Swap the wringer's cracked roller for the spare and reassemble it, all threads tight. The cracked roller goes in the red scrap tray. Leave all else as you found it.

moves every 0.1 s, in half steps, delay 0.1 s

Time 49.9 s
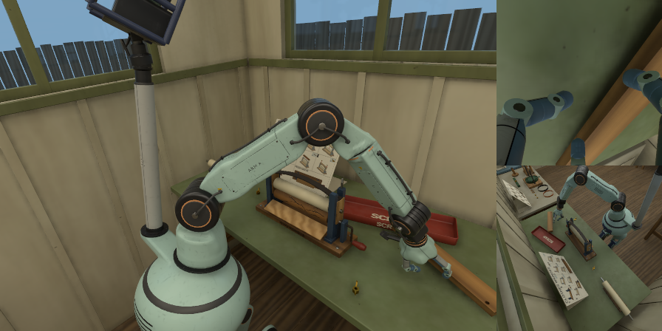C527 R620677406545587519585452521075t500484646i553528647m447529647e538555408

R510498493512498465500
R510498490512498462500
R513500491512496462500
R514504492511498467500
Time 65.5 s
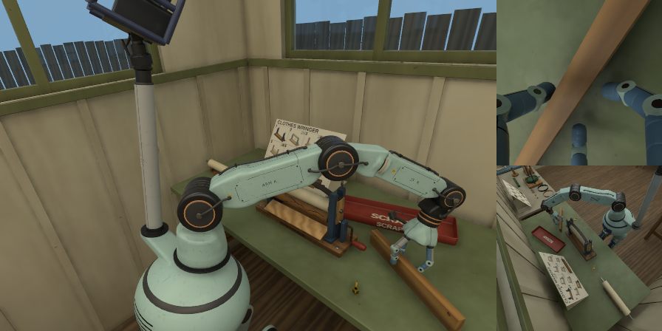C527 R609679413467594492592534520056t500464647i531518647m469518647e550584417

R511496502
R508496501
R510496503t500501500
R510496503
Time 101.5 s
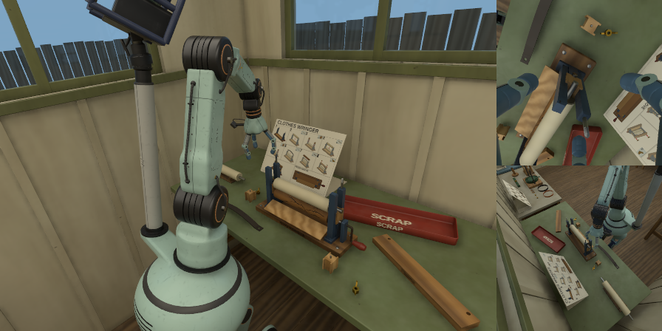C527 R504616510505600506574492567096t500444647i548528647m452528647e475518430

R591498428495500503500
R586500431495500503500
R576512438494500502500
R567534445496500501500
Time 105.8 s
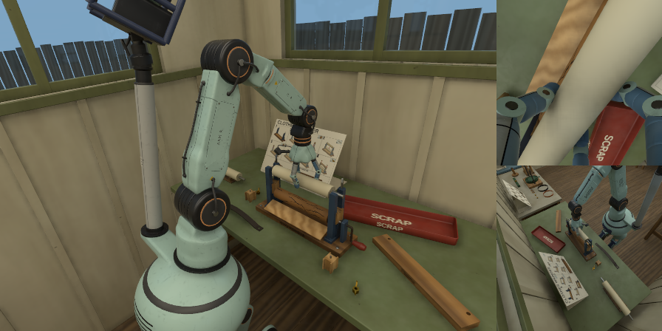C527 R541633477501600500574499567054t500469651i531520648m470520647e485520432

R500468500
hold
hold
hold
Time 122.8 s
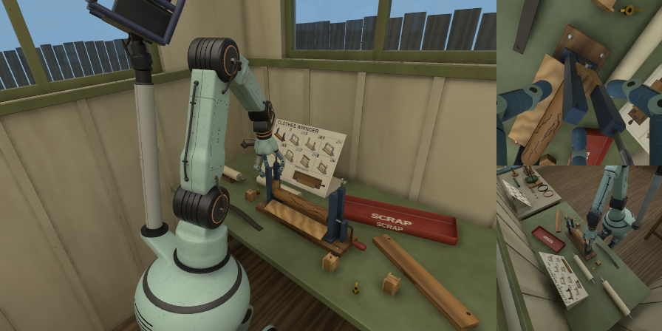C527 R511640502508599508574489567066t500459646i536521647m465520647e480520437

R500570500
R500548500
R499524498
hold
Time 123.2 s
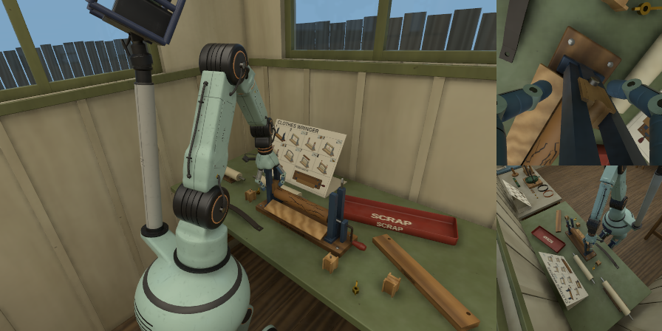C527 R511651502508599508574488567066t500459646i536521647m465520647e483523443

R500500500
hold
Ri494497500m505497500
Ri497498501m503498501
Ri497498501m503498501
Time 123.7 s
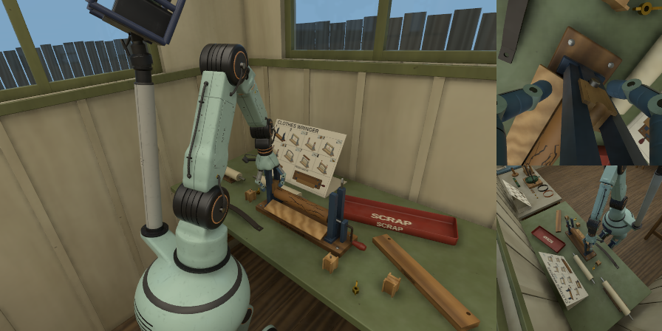C527 R511651502508599508574488567065t500459646i535520647m465520647e483523443

Ri497498501m504498501
Ri497498501m504498501
Ri496498501
Ri496498501m504498501
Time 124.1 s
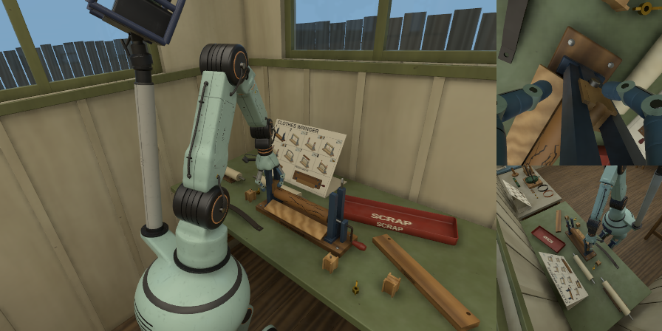C527 R511651502508599508574488567058t500459646i531518648m470517648e483523443

hold
Ri496498501m504498501
Ri496498501m504498501
Ri496497500m504498500
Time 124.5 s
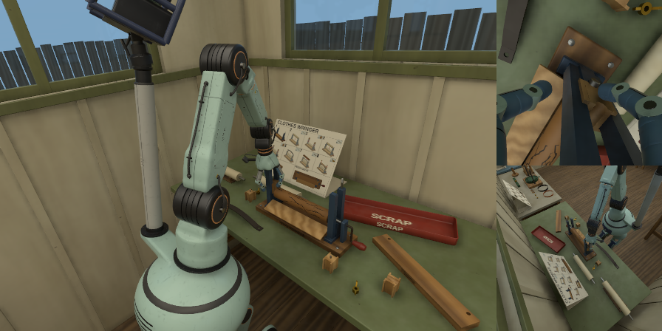C527 R511651502508599508574488567052t500459646i527516649m473515649e483523443

Ri495497500m505497500
Ri494497499m505497499
Ri494497499m505497499
Ri493497498m506497499
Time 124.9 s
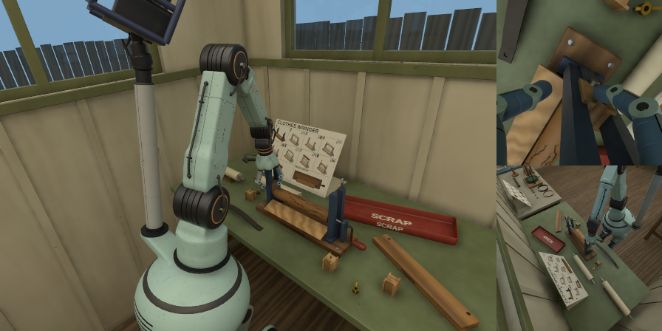C527 R511651502508599508574488567045t500459646i522512650m477513650e483523443

hold
R499498498
R499488498
R499474498
R499454498
R499438498
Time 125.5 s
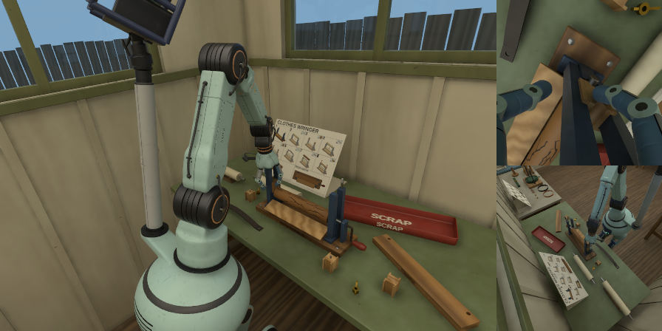C527 R511648502508599508574488567045t500459646i522512650m477513650e482523442

R499424498
R499418498
R499420498
R500424500
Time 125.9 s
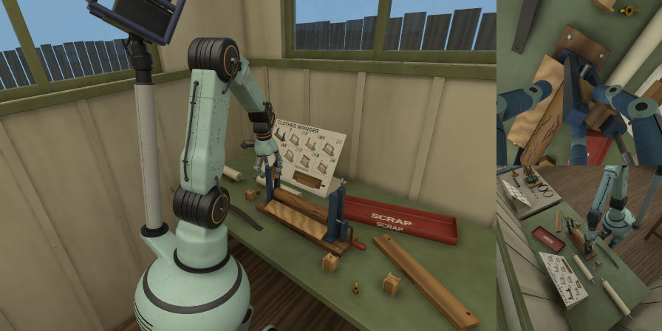C527 R511631502509599508574488567045t500459646i522512650m478512650e476518430

R500434500
R499450498
R500472500
hold
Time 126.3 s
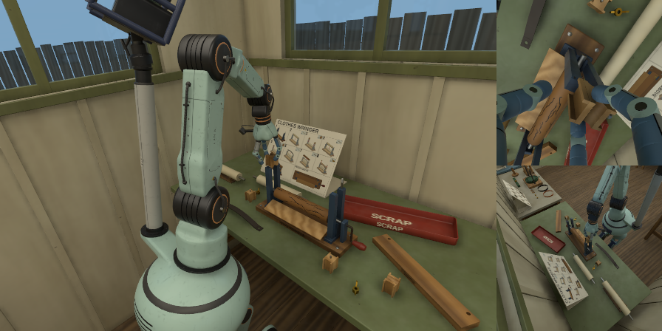C527 R511618502508599508574488567044t500459646i522511649m477511650e474516425

hold
hold
R500482500
R498462501
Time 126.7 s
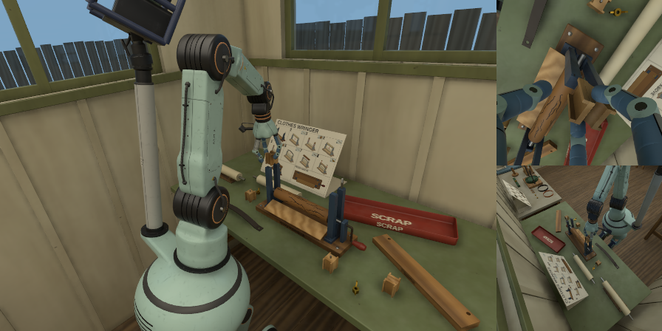C527 R511618502508599508574488567044t500459646i522511649m477511650e474517425

R488448511
R476448522
R461472535
R452506544
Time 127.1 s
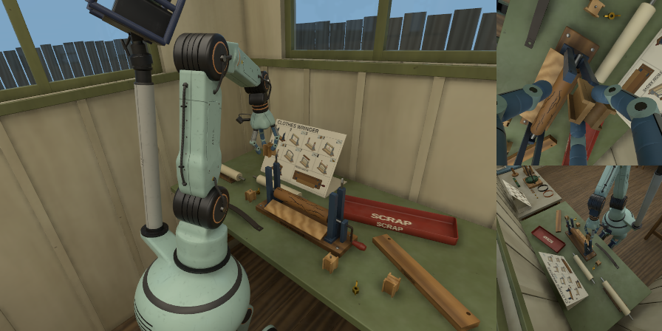C527 R508608504509599508574488567044t500459646i522511649m477511650e473516422

R449544549
R449572549500500500500
R446588551
R442596553502500499500
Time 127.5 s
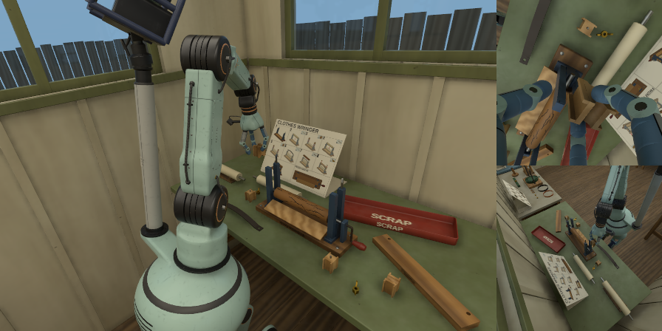C527 R496618515509599507574488567044t500459646i522511649m477511650e475519435

R442598553
R442598553
R442600553502500499500
R441600555
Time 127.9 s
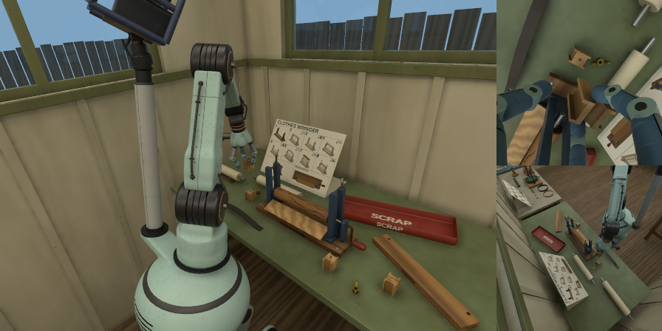C527 R485636525510599507574488567044t500459646i522511649m477511650e475524449

R439600556
R441598555
R447592550502498499500
R455582544
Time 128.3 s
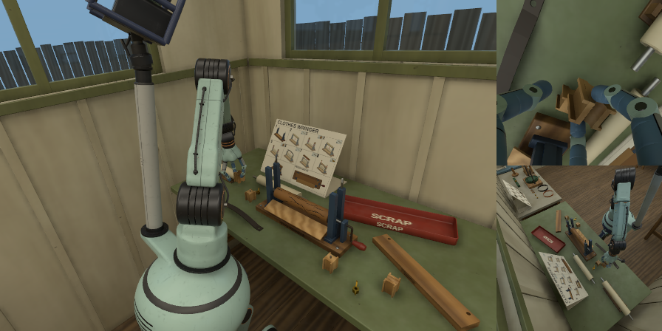C527 R470660538510599507574488567044t500459646i522511649m477511650e470539473

R469570529
R484558516
R495540506
R498524501
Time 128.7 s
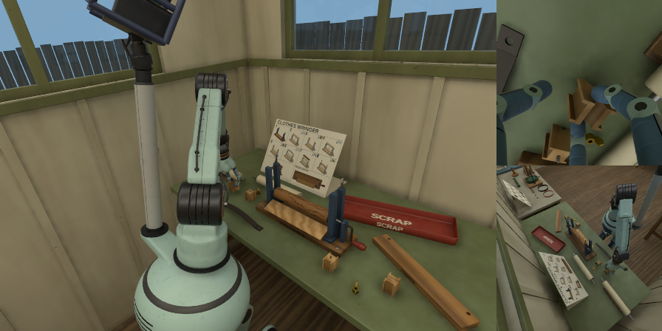C527 R464674543511599507573487567044t500459646i522511649m477511650e468548482

R502510499
hold
hold
Ri496499499m504499499
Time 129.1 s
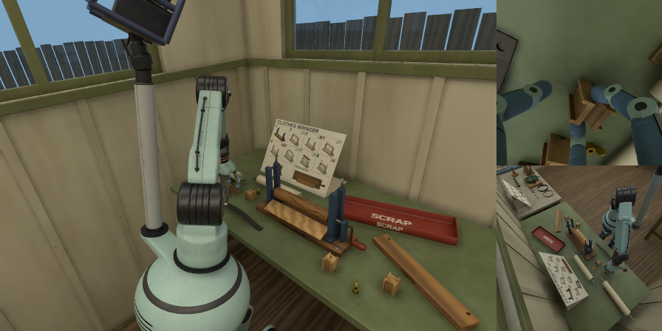C527 R464676544511599508573487567044t500459646i522511649m477511650e468548482

Ri498500500m501500500
Rt500499500i501501500m499501500
Rt500496500i503502500m497502500
R500502500t500494500i504503499m495503499
Rt500484500i523514497m479513497
Rt500477500i526517497m474516497
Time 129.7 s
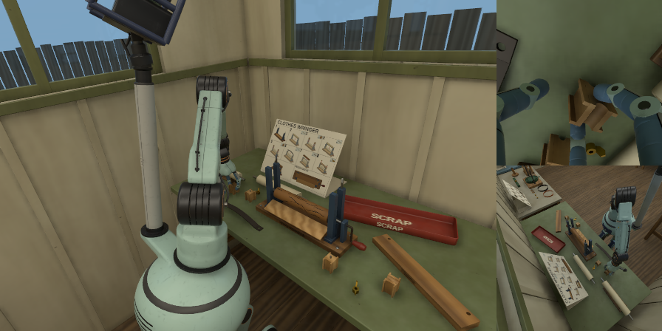C527 R464677543511599508573487567052t500455646i525513649m474513649e468548482

Rt500484500i521514498m480513497
Rt500495500i510507499m490507498
Rt500505500
Rt500508500m500501500
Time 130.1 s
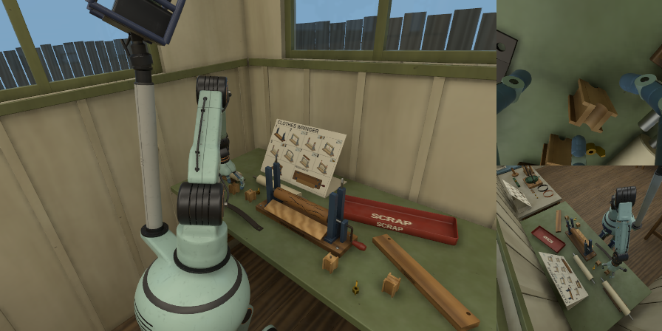C527 R464677543511599508573487567100t500438647i548528647m452527647e468548482

hold
R500498500i500500499
R500482500
R499464498
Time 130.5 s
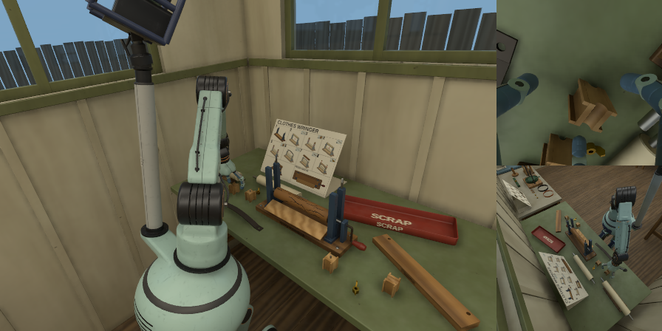C527 R464676543511599508573487567095t500444647i548528647m452528647e468548482

R502444496
R507430493
R524426478
R543426464498500501500
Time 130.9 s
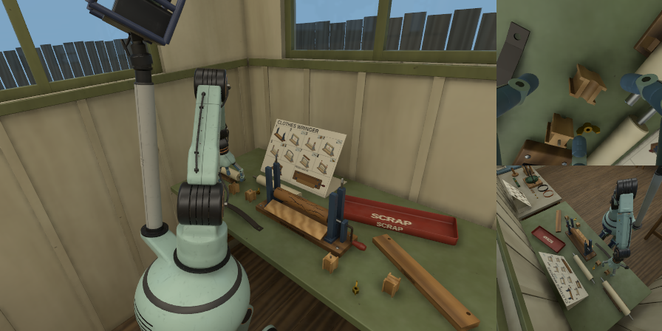C527 R467661541511599508573486567095t500445647i548528646m452528647e469539473

R557420452
R564414445497502502500
R564410442
R565410444497500502500
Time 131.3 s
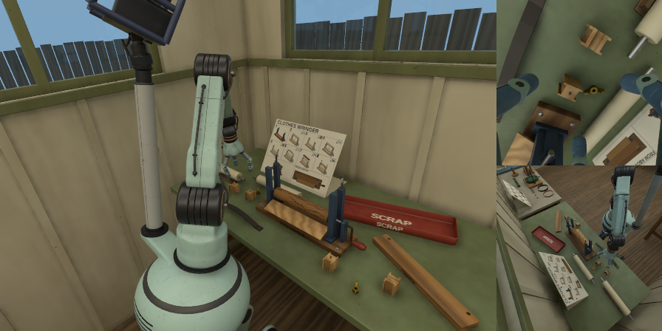C527 R480643530509599508574488567095t500445647i548528646m452528647e474527456

R564412445495500503500
R564412445495500503500
R561416447497500502500
R560422450497500502500
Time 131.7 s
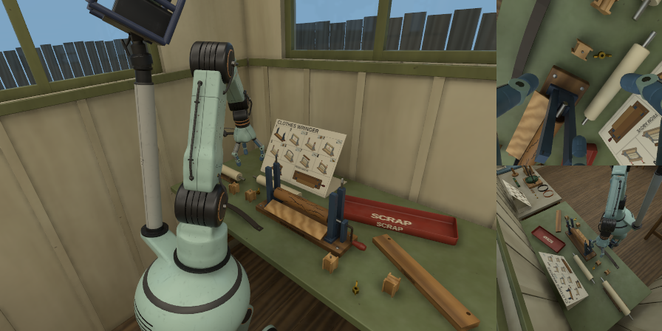C527 R492626520507600506574491567095t500445647i548528646m452528647e476522443

R560446450495500503500
R565468446
R576486438495500503500
R585494430495500503500
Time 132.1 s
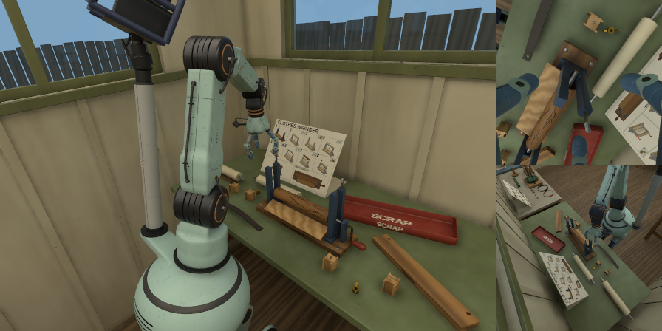C527 R508616507504600504574494567095t500445647i548528646m452528647e476518430

R590498426495500503500
R587502429
R574514438496500501500
R560530450
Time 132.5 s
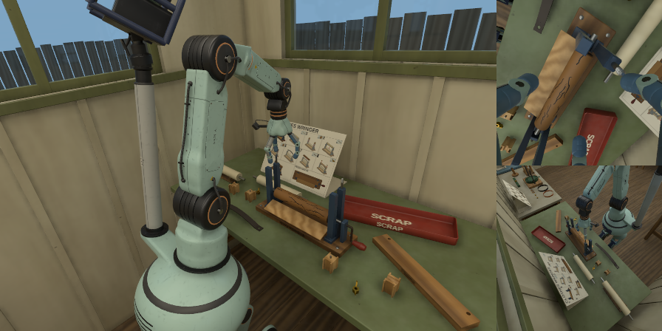C527 R524616493502600502574497568095t500445647i548528646m452528647e476517427

R551560461498500501500
R544584466498502501500
R544598466
R543602464497500500500
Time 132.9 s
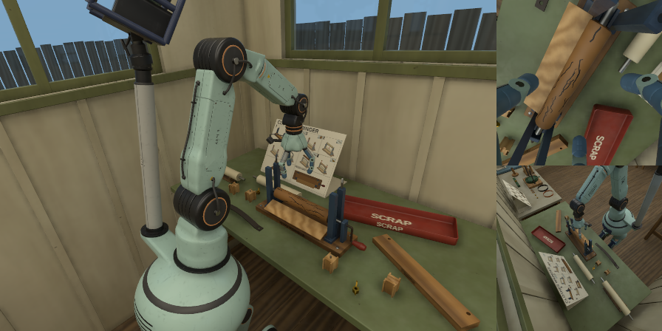C527 R535630485500600501574499567095t500445647i548528646m452528647e482519431

R535598470
R526590481
R515584490
R504580495
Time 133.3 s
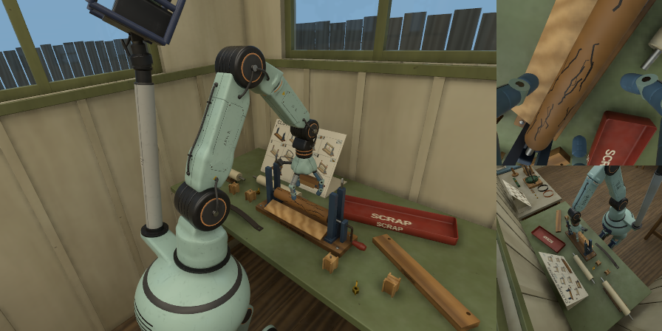C527 R542651479500600500574500567095t500445647i548528646m452528647e493525439

R494562495
R490542493
R491518494
R496504498
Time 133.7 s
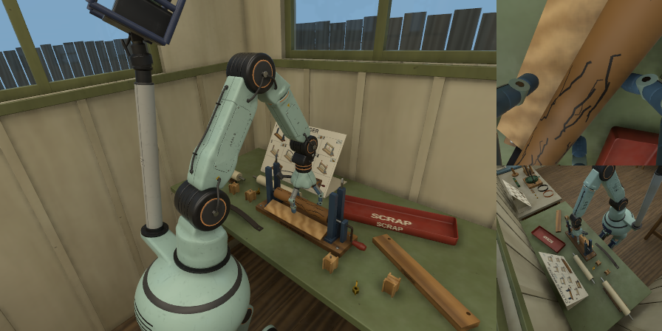C527 R541663478500600500574500567095t500445647i548528646m452528647e500530444

hold
hold
Rt500510500i491495501m509495500
Rt500522501i485491501m516490500
Rt500518503i485491501m516491500
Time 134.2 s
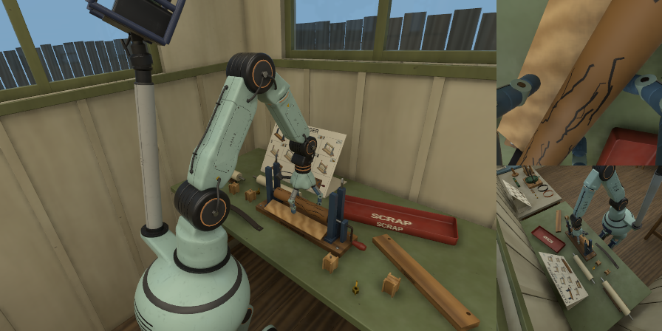C527 R541663478500600500574500567079t500454647i542524647m459524647e500530444

Rt500517502i487493500m512493500
Rt500518500i485491498m515491498
Rt500521497i484489496m514489497
Rt500523495i484487495m514487496
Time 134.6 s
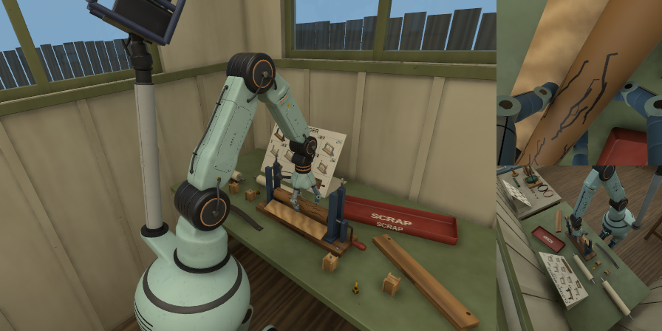C527 R541663478500600500574500567054t500468650i530521647m471521647e500530444

Ri485483494m513483495
Ri489480494m511480494
Ri491478493m509478493
hold
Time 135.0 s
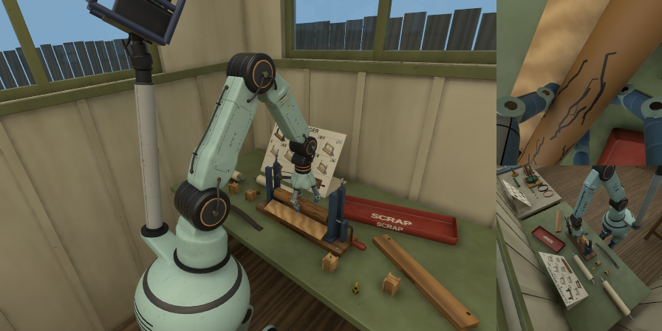C527 R541663478500600500574500567050t500469651i527519647m473519647e500530444

R499498498
R499496498
R499484498
R498468497
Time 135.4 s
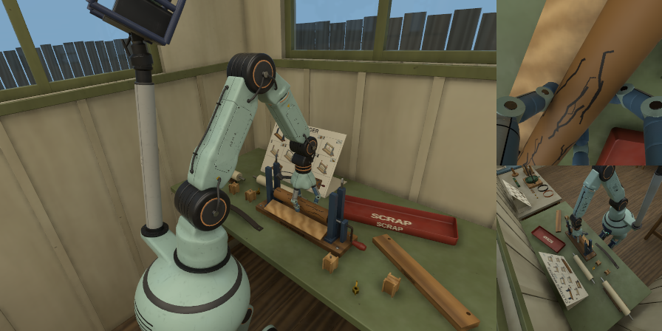C527 R541662478500600500574500567050t500467651i527518647m473518647e500530444

R498446497
R499428498
R500410500
R500406500
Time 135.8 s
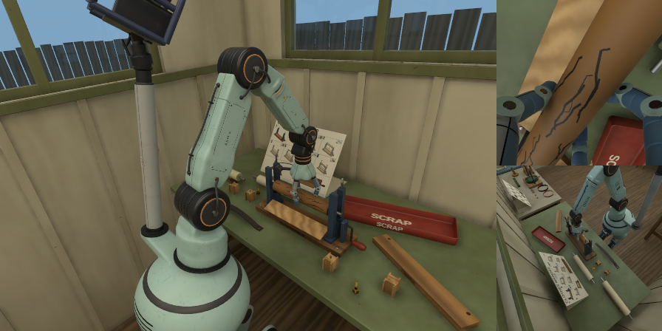C527 R541651477501600500574500567050t500466652i527517646m473517646e495526440

R500408500
R498414501
R498426501i503500501m497501501
R500444500i505501501m496501501
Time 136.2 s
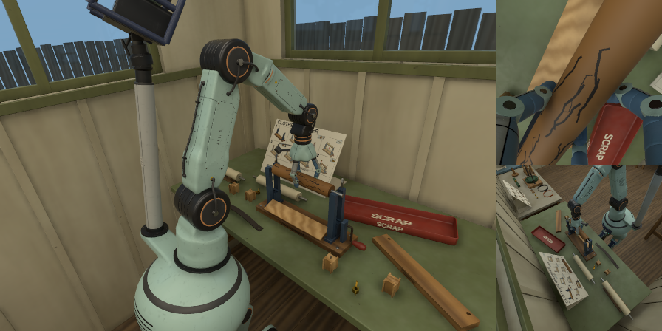C527 R541632478501600500574499567050t500466652i527517646m473517646e485521432

R500466500i506500501m494500501
Ri506492500m494492500
R500496500i505485498m494485498
Ri502483497m497484497
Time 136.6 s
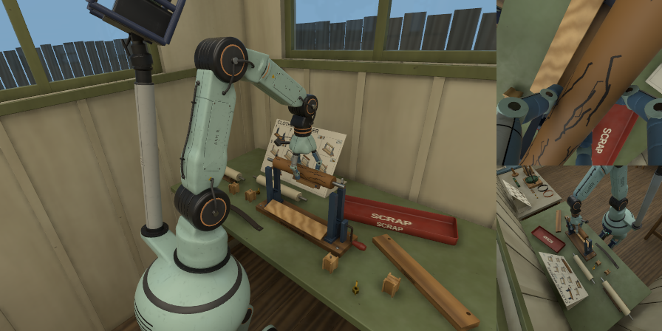C527 R541627478500600500574500567053t500473651i530524647m471524647e483519430

R500492500
R500476500
R502458499
R513442498
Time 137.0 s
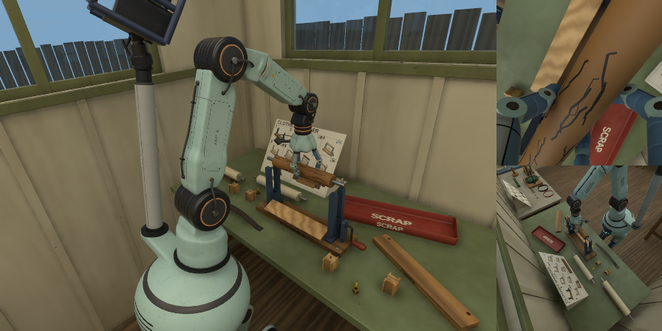C527 R541624478500600500574500567052t500471651i529522646m471522646e482519429

R532436497500498500500
R562454498502494499500
R586480497502492499500
R593506496502492499500
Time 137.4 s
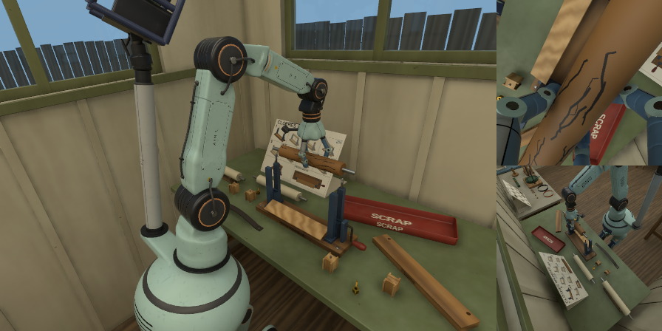C527 R553614477501600501571499570052t500470651i529521646m471521646e486520430

R590526495503492498500
R593548496505490497500
R600564495504488495500
R603574496504486495500
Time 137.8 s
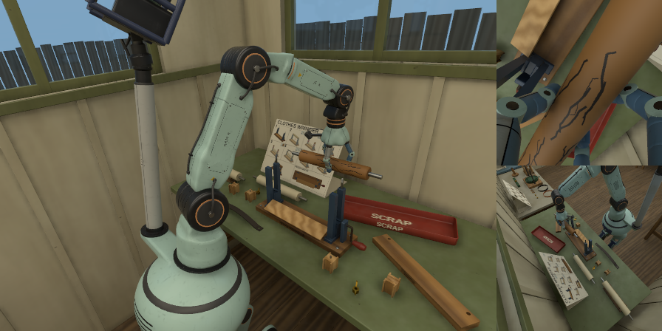C527 R571623476502600503567496574052t500470651i529521646m471521646e497525435

R604576495504486495500
R603576493505486494500
R604576495505486494500
R604574495505488494500
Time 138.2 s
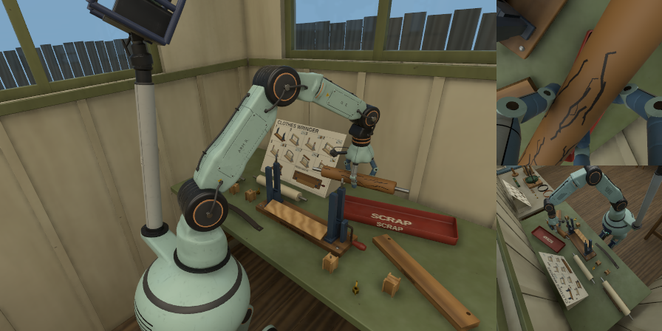C527 R594640475504600507559492581052t500470651i529521646m471521646e516539440

R604574495504488495500
R604574495504490495500
R603574496504490495500
R588562496504492495500
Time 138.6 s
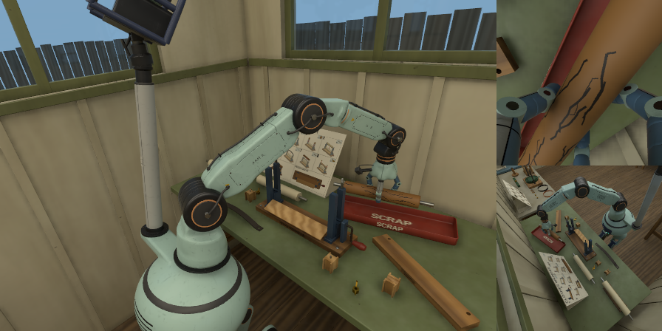C527 R616657475505599509552489585052t500470651i529521646m471521646e534560441

R571554496
R543544499502498496500
R518538502
R504518502
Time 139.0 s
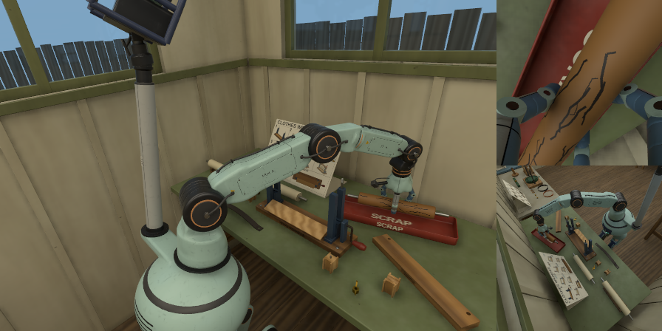C527 R629671474506599511548487587052t500470651i529521646m471521646e546585441

R501502502
R500496500500500500500
hold
hold
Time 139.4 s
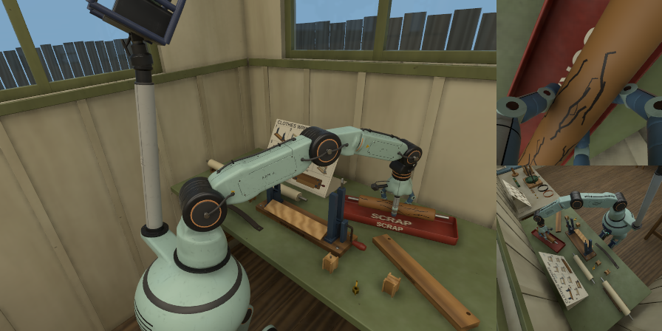C527 R630672474507599511548487587052t500470651i529521646m471521646e546586441

R497506500
R496522501500502500500
R496536501
R497534502500502500500
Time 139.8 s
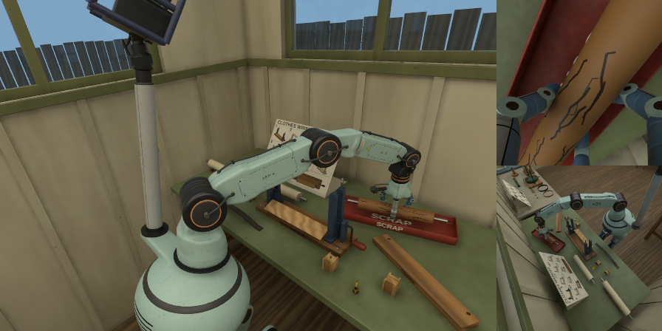C527 R629677474507599511549487586052t500470651i529521646m471521646e546588441

R497524500
R497512500
R500506500i500495501m500494501
Ri500491501m500490502
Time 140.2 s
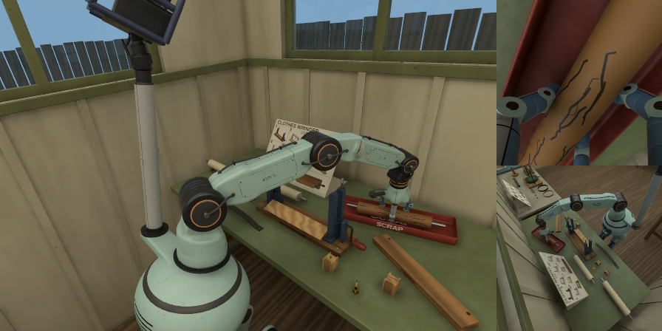C527 R629681474507599511550487586052t500471651i529522646m471522646e547590441

Ri500486501m499486502
R500504500502500499500i500482499m500482500
Ri498481497m502481497
Ri498481495m502481495
